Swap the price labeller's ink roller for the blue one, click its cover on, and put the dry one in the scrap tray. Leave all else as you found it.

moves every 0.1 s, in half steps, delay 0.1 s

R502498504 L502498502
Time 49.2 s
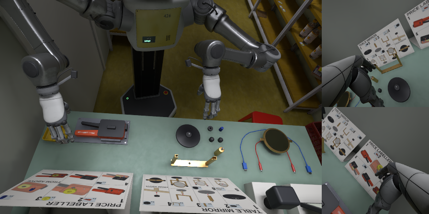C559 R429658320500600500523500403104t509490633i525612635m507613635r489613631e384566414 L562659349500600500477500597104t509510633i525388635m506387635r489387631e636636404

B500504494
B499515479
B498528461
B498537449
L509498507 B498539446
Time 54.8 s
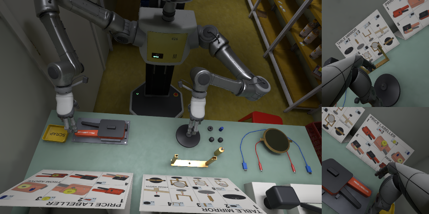C559 R419691343500600500502500400104t509490633i526612635m507613635r489543576e394599444 L555692345500600500498500600104t509510633i526388635m506387635r489457572e639669384

R502498510500498498500t501506501i500495501m500496500 L494500499t501494501i500505501m500504500e497488497
R506502517497494495500t501509501i500492501m500492500 L480500494t501491501i500508501m500508500e492472490
R508508529495490489500t502510500i500490500m500490500 L461500488t502490500i500509500m500510500e472458477
R513512538494484483500t502509500i500490500m500489500 L439502483500502500500t502491499m500511500e456462469
R517516539493480479500t501509499i500491499m500489500 L423502476t501491500m500511500e432480460
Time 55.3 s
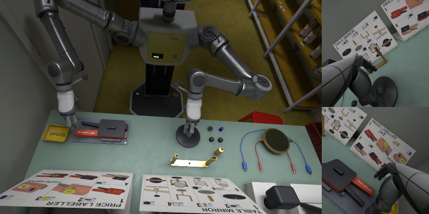C559 R421693347506600498508497400086t510501634i526602636m506603635r489543572e391603448 L549693343500600500498500600085t510499634i525399638m506397635r489457572e636664381

R522520534495478477500t502509500i500491500m500489500e491506514 L413504470t501491500i500503499m500511500e417498459
R519520520494478475500t502510500i500490500m500489500e479528507 L410508471498502502500t502490500i500507499m500511500e411506460
R516518509494478475500t502511500i500489500m500489500e447578512 L409508475t502490500i500510500m500511500e411504466
R521518493497476476500t502510500i500489500m500489500 L405506480t502490500i500510500m500511500
R523518474496474474500t502510500i500489500m500489500 L400504483498502500500t502490500i500510500m500506500
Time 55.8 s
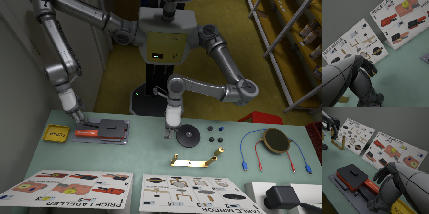C559 R426698352529596495526487404054t513516634i526586636m506586635r489543572e383611454 L525694335500600501499499600058t513485634i526408636m506414635r489457572e614661371

R518514453497478478500t501509500i500489500m500489500e442694470 L399506487t500498500i500511500m500505500
R512508434499484486500t501509500i500489500m500489500e470676445 L402508491498502502500t500498500i500505500m500504500
R509502439t501509500i500489500m500489500e491622442 L403506497498502502500t500498500i500505500
R507498457500498498500t501509500i500489500m500489500e502564454 L404504501498502502500t500496500r500500499
R504496479t502509501i500494500m500495500e503530477 L402504503t501482496i499510498m500508497r500500497
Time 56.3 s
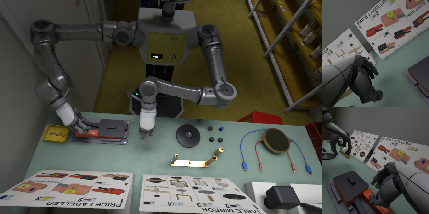C559 R430701338543590500538482409023t515529634i526569636m506569636r489543572e371654445 L497697332501600501501499600041t514478634i526419636m506422635r489457572e588661366

R502496491t501508501i500495500m500495500e502518489 L398504504497502503500t500499500i500502500m501500500r501500500e403490507
Rt501509497i499493498m500494498r500500498 L397504508r500500501e404466511
Rt500501500i500498500m500498500r500500499 L403504515498502500500e405468515
Rt500505498i500498499m500499499 L421504532e421490515
Rt500499501i500502501m500501501r500500501 L448502552498502502500e449500511
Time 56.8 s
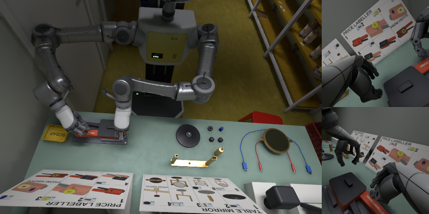C559 R430701336543590500538482409005t517539634i525560635m506561635r489543570e371658442 L470698334501600501502499600037t514476634i525422636m507422635r489457571e562655368

L475500555t500501500e475502506
L493498543e492490502
L499500525e498486500
L501498512e500484500
L501498506e500490500
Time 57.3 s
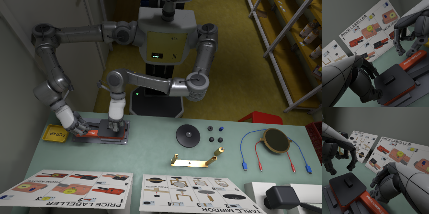C559 R430701336543590500538482409006t517539634i525562636m506562635r489543571e371658442 L465699344500600500503500600038t514477634i525422636m507422635r489457572e556653369

Le498496500
L503498503
hold
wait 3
R503496503 L503496503
hold
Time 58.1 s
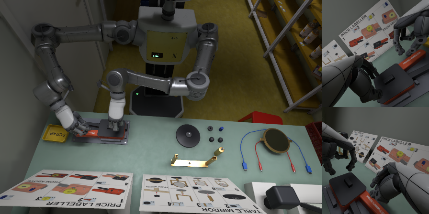C559 R430701336543590500538482409006t517539634i525562636m506562635r489543571e371657442 L465699344500600500503500600038t514477634i525422636m507422635r489457572e556651369

R503496503 L503496503
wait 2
L502498502
R503498497 L505498497 B499501499
R506498490500498500500 L507498492500498500500 B497502496
R511496485500496500500 L510498488 B495503493
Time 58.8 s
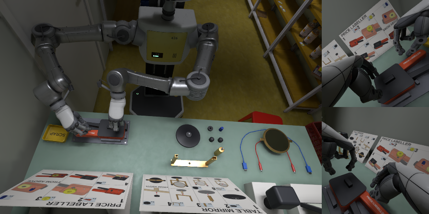C559 R430701336543590500538482409006t517539634i525562636m506562635r489543571e372657442 L465699344500600500503500600038t514477634i525422636m507422635r489457572e556651369

R514496478498496500500 L511498485500496500500 B494504491
R516496472498496500500 L515498478 B492505490
R518496465500496500500 L518498471500494500500 B490505488
R521498462500494502500 L519496469498494500500 B489506486
R521498460498494500500 L518496466498494500500 B489507484
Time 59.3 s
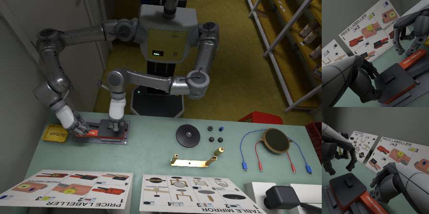C559 R430700336543590500538482409006t517539634i525562636m506562635r489543571e374664443 L465699344500600500503500600038t514477634i525422636m507422635r489457572e556651372

R523498454498494501500 L523498463500492500500 B488508483
R526496451500494500500 L524498460500492500500 B487508482
R526496453500494500500 L522498462498494501500 B486509482
R523496453498494501500 L522498462498494501500e508494498 B486509482
R524498452499492503500 L523496461501492502500e510496497 B487508482
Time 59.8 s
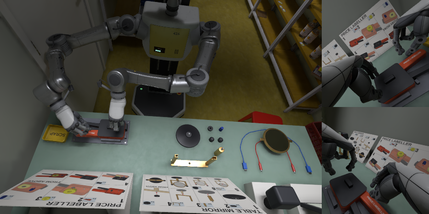C559 R430701336543590500538482409006t517539634i525562636m506562635r489543571e382672443 L465699344501600500503500600038t514477634i525422636m507422635r489457572e556652375

R524496454499494503500 L521496463501492502500 B488507483
R522498456498494501500 L519500465500494500500 B488507484
R520496461498494501500 L519498470498494501500 B489507485
R517496468500496500500 L518496474498494501500 B490506487
R517498472500496500500 L514498477 B491505489
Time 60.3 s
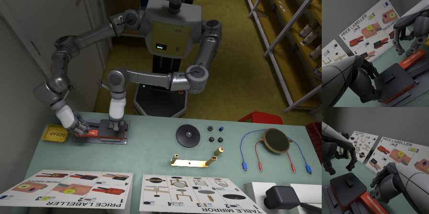C559 R430700336543590500539482410006t517539634i525562636m506562635r489543571e390675444 L465698345500600500503500600038t514477634i525422636m507422635r489457572e556651379

R512498478 L511498480500496500500 B493504491
R510496483498498501500 L509498485 B495503493
R507498491 L508498492 B497502496
R505498496
L503498501
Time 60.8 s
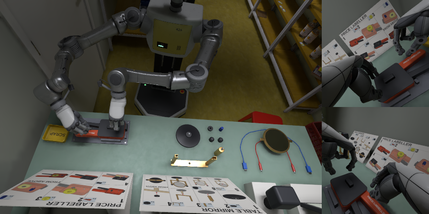C559 R430700336543590500538481410006t517539634i525562636m506562635r489543571e395676445 L465699345500600500503500600038t514477634i525422636m507422635r489457572e556651381

hold
R502498504
hold
hold
hold
R503502503499496503500 L493506499t500499500i500502500m500501500
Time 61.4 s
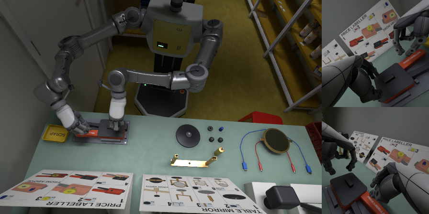C559 R431700336543590499538481410006t517539634i525562636m506562635r489543571e395676445 L465699345500600500503500600038t514477634i525422636m507422635r489457572e556651381

R505506502500492504500 L481516495t501496500i500505500m500505500
R504510500499486507500 L470530491i500505500
R504514500499484507500 L465540489t501496500i500506500m500505500
R505516502500484509500 L477538493t501497500i500506500m500505500
R507514501500482509500 L491530500t500497500i500506500m500505500
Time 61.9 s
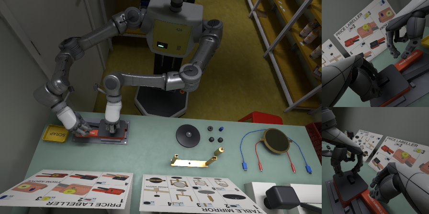C559 R431703336539592502547482414006t517539634i525562636m506562635r489543571e396676442 L459705342500600501503499600029t515473634i525428636m507427635r489457572e549655385

R510514502498482510500 L501516502t501497500i500506500m500505500
R507514501498484510500 L503504501t501497500i500506500m500505500
R503512503499488507500 Lt501496500i500501499m500505500
R503508503500492504500 Li500499499m500505500
R503508501501496502500 Lt501496501m500505500
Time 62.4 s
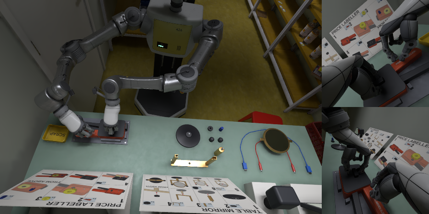C559 R432708336531595506561485422006t517539634i525562636m506562635r489543571e399677438 L458709342500600500503500600017t515468634i526435636m507435635r489457572e547658385

R503508501 Lt501496500m499500499
R502508504 Lt501496500i500499500m499500499
R502508504 Li499500500m499504498
Lt501492498i499503499m500508498r500500498
Lt501487496i499506499m500511497r500500497
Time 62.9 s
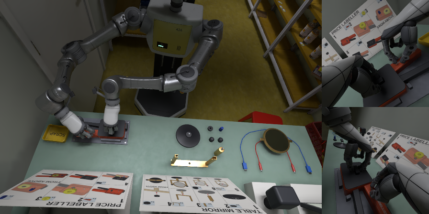C559 R432711336530595507562486423006t517539634i525562636m506562635r489543571e400678437 L457709342500600500503500600014t516464634i526433635m507435636r489457572e547658385

Lt501485495i499506498m500511496r500500497
Lt501485495i500505499r500500497
Lt501485495m499511495r500500497
Lt501485495r500500497
Lt501485495r500499497
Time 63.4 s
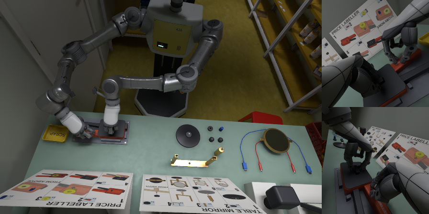C559 R432711336530595507562486423006t517539634i525562636m506562635r489543571e400678437 L458709342500600500503500600011t516463634i525436635m508436636r489456567e547658385

Lt501485495i499505498r500499497
Lt501485495r500499497
R503504501 Lt501485495r500499497
R503510501 Lt501485495
R502512504 L503494503t501485495r500499498
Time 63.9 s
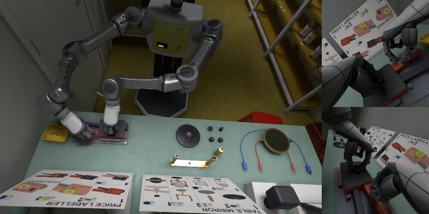C559 R432712336530595507562486423006t517540634i525562636m506561635r489543571e400678437 L458709342500600500503500600011t516463634i525436634m507436636r489455562e547658385

R502516504 L503494503t501485495r500499499
L503492501t500486495m499510496r500499499
Rt500499501 L503492501t500486496m499511496
Rt500498501m500500501 L503492501t500486495
L503492501t500486495
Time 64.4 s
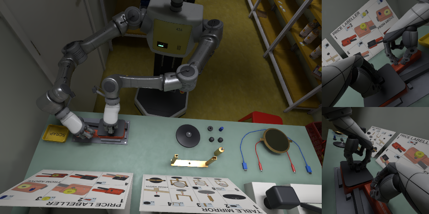C559 R432712336530595507562486423006t517540634i525562636m507562635r489543571e400679437 L458708342500600500503500600011t516463634i525436634m507436636r489454560e547657385

Lt500485495
Lt500485495
Rt499497501 Lt500485495
Lt500485495
Rt499495501i500501500m501502501 L503496501t500485495
R503504503500498500500t498491501i500505500m501506501 L504484500t500485495m499511495
R501492502t498486500i500508499m501511500 L511470500t500485495
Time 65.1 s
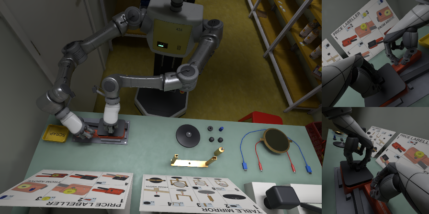C559 R432712336530595507562486423006t517540634i525562636m507562635r489543571e400679437 L458707342500600500503500600011t516463634i525436634m507436636r489454560e548657385

R499470503t497481500i500511500m500516500 L536462497t500485495e531476482
R499450503t497479499i500511500e503490492 L564460496t500485495e558476473
R502450504501500502500t499492500i500509501e502474488 L590472491t500485495e581490467
R501464502t500501500i500505500e502472490 L605490487t500485495e595502467
R500480500 L611502484t500485495e603508471
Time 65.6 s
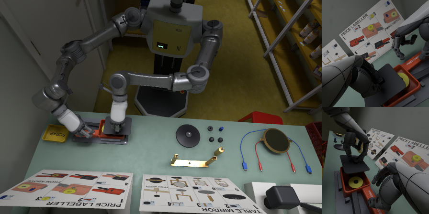C559 R431704336530595507563486423043t513518634i525576636m507578635r489543571e400675436 L470699341500600499503501600011t516463634i525436634m507437636r489454560e561652380

L611508484t500485495e603510477
L608512483t500485495e599512483
R502498504 L598524486t500485495e587516490
L567554493t500485495
L530576498t500485495
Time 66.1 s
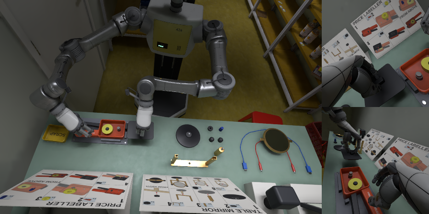C559 R431702336530595508563487423039t514523634i525578635m507578635r489543571e399674436 L498702336499600499503501600011t516463634i525436634m507437636r489454560e589655374

L506570499t500485495
L501550502t500485495
L503530503t500485495
L505520502t500485495
Lt500485495
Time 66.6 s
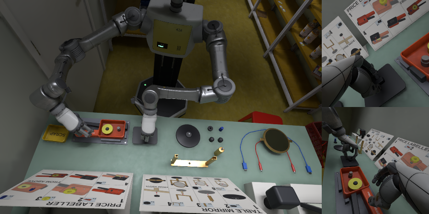C559 R430702336530595508563487423039t514523634i525578635m507578635r489543571e399674436 L501718336500600500503500600011t516463634i525436634m507437636r489454560e591664375

Lt500485495
L501498502t500485496
Lt500485496
Lt500489497i499504499m499508497
Lt500496499i500501500m500503499
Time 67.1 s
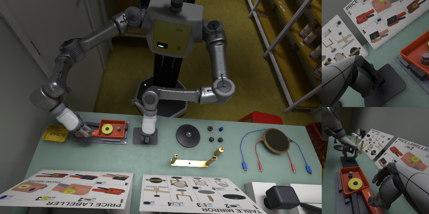C559 R430702336530595508563487423039t514523634i525578635m507578635r489543571e399674436 L501719336500600500503500600011t516464634i525436634m507437636r489454560e591665375

L501498502500498500500t500500499i500499500m500499500
Lt500501500
Li500499500m500499500
Lt500501500i500499500m500499500
L503496501t500502500i500497500m500497500
L503484501t499507499i500492500m500491499r500501503
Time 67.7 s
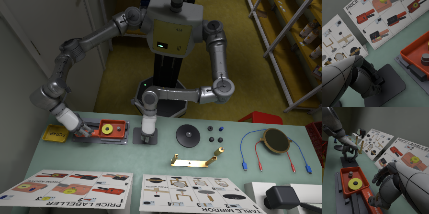C559 R430702336530595508563487423039t514523634i525578635m507578635r489543571e399674436 L501719336500600500502500600016t516466634i525434635m507435636r489454560e591665375

L505468502t499509500i500489501m500488499r500502506e499480498
L512446503500498500500t498511500i500487501m500487500r500503507e503464497
L524432505500494500500t498511500i500487501m499489500r500502507e512460497
L557448510498484501500t499507500i500492500r500501505e534474498
L589474514497474499500e555490500
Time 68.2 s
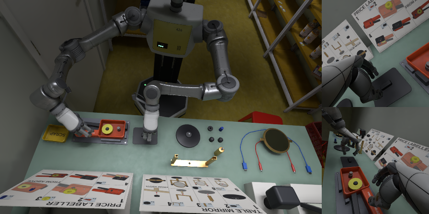C559 R430702336530595508563487423039t514523634i525578635m507578635r489543571e399674436 L505707336500600500499500600046t514480634i525417636m507418636r489457569e593658374

L608492516499468498500i500501500m500499500r500500502e565498504
L610498517499464498500
L608498518498464496500e563484510
L608502518498466496500e565454513
L609500516500466496500e566440517
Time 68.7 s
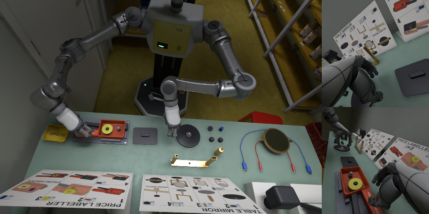C559 R431703336530595508563487423039t514523634i525578635m507579635r489543571e399674436 L533706341501600497469503595049t513482634i525417636m507417635r489457571e611656376

R503496503 L610498517501464497500e562438521
R512498503499504503500 L610500517499464498500e561440526
R523498507498508505500 L610498517498466496500e560450528
R541498513497512508500 L610498517500466496500e558472529
R555498515497518512500 L610500517500464496500e555470531
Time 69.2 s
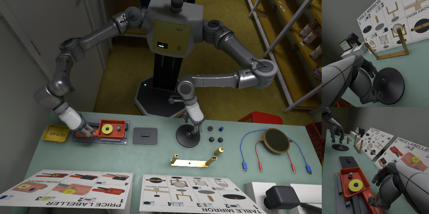C559 R434702337527596506560488421039t514523634i525578635m507579635r489543571e398674438 L562706345503600496441505580049t513482634i525417636m507417635r489457571e629640383

R571498517494522516500 L610502517499464498500e555468535
R580498519493524518500 L610500517499466498500e558480538
R585500524493526518500 L610500517498466496500e558494538
R584500522492526517500 L608500516498464496500e556498539
R576504519493524514500 L600502515499466498500e547496538
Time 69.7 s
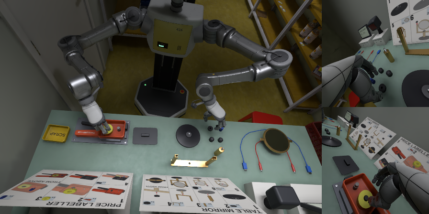C559 R453702342512599496543491410039t514523634i525578635m507579635r489543571e395674443 L591706350506600496418507557049t513482634i525417636m507417635r489457571e646634394

R561508515495520513500 L584504513499472498500
R536514508497512508500 L554510509499482498500
R515518504 L527518506
R502514504 L508514503501498497500
R499506503500500500500 L501506502
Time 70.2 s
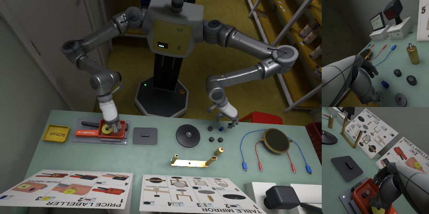C559 R464706344503600492532491406039t514523634i525578635m507579635r489543571e399678439 L607709352507600496410508542049t513482634i525417636m507417635r489457571e656635402

L501500502
hold
hold
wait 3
R499498503 L499500503
L497500503
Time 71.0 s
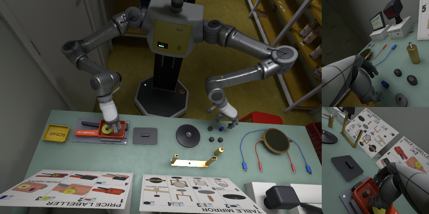C559 R464707344503600492532491406039t514523634i525578635m507579635r489543571e399679439 L607709352508600497410508542049t513482634i525417636m507417635r489457571e656635401

R498498501
hold
R499498503
hold
R501504502t501504500i500496500m500496500 L501502497t501496500i500504500m500504500
R504510500t501506500i500495500m500495500 L503512492t501495500i500505500m500505500
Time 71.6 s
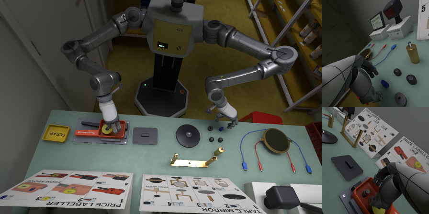C559 R463707344503600492532491406039t514523634i525578635m507578635r489543571e399679439 L606709352508600497410508542049t513482634i525417636m507417635r489457571e656635401

R506520499i500495500m500495500 L503524488t501495500i500506500m500505500
R506530499t501504500i500495500m500495500 L502538488t501496500i500506500m500505500
R504532500499500503500t501504500i500495500m500495500 L500540491498498501500t501496500i500506500m500505500
R503526501i500495500m500495500 L501532497t501496500i500506500m500505500
R501516502500500500500t501504500i500495500m500495500 L501518502t501496500i500506500m500505500
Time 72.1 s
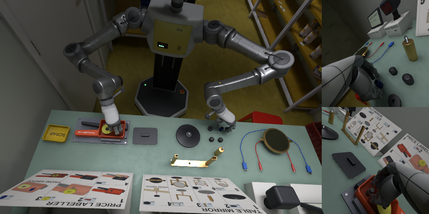C559 R464714343502600492532491406023t515531634i525570636m507570635r489543571e400683439 L607718349508600497409508541033t514475634i525426636m507425635r489457571e654640399

Rt501504500i500495500m500495500 Lt501496500i500506500m500505500
Rt501504500i500495500m500495500 Lt501496500i500506500m500505500
Rt501504500i500494500m500495500 Lt501496500i500506500m500505500
Rt501504500i500494500m500495500 Lt501496500i500506500m500505500
Rt500502500i500496500m500495500 Lt501496500i500506500m500505500
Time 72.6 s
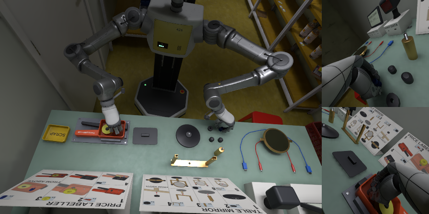C559 R464715343503600492532491406011t516536634i526563636m507563635r489543571e400684439 L607720349508600496409508541019t515469634i525435636m507433636r489457571e654641399

Rt500499500i500500499m500495500 Lt501496500i500506500m500505500
Rm500494500 Lt501496500i500507500m500505500
Rt501509498i499494498m499497498r500500499 Lt500499499i500502499m500501499
Rt502515496i499491498m499496497r500500497 Lt501492498i499504498m500503498r500500499
Rt502516496i498490498 Lt502484495i498506496m500506496r500500497
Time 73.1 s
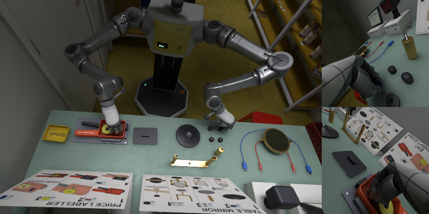C559 R464715343503600492532491406007t516536634i526561636m507558636r489543571e400684439 L607720349508600496409508541012t516467634i526441636m507437636r489457571e654641399

Rt501514495m500496497r500500497 Lt502480493i498509496m500508496
Rt501513496r500500497 Lt502481494r500500497
Rt501513496i498489496r500500497 Lt502482495m499509497r500500497
Rt501513496r500500497 Lt501483495r500500497
Rt501513496r500501497 Lt501483494r500500497
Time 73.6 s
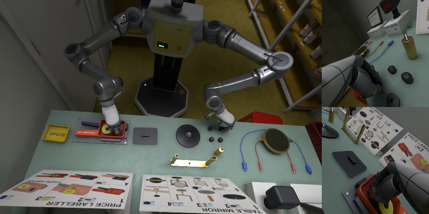C559 R464715343503600492532491406006t516538634i526561636m507558635r489543566e400684439 L607720349508600496409508541009t516464634i526441635m507438635r489457567e654641399

Rt501513496i497490496r500501497 Lt501482494r500499497
R501492502t501513496r500501497 L501492502t501482494m500508496r500499497
R501480502t501513496 L501478502t501483494r500499497
R501464502t501513496r500501498 L499458503t501483494
R499450503t501513496m499495498 L497434503500502500500t501483494r500499498e499466507
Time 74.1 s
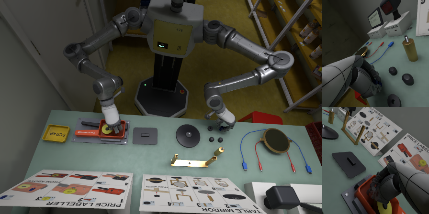C559 R465713343503600492532491406006t516538634i526561636m507558635r489545562e400683439 L607717349508600496409508541009t516464634i526441635m507438635r489456562e655640399

R491438500500502500500t501513496r500502499 L481422502499506498500t501483494e489462500
R478426494500506500500t501513496 L452426501499514498500t501483494r500498499e476464489
R452438484500514500500t501514495m500496498 L426446500500522500500t501483494
R421468473500524500500t501514495 L406472500502528499500t501483494
R401494467500528500500t501514495i497489496 L397492499502532499500t501483495
